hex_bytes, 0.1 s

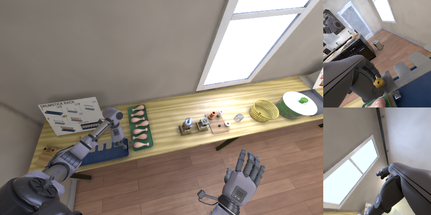R 296 524 79, 53 45 71, 25 -89 38, 96, tips 15 -12 123, 26 105 124, 5 106 125, -16 106 122, -40 102 103. L -295 846 265, 0 100 -1, -27 1 96, 22, tips 14 -28 124, 22 -66 125, 5 -63 125, -12 -43 55, -28 -41 51. Base. Camera 1043, 0 84 54, 100 0 0

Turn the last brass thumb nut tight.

8008008008008008000008008008008008008008008008008008008008008008008067F78028027F866DC6180880E8038027EE8038007ED804800800800800800800800800800
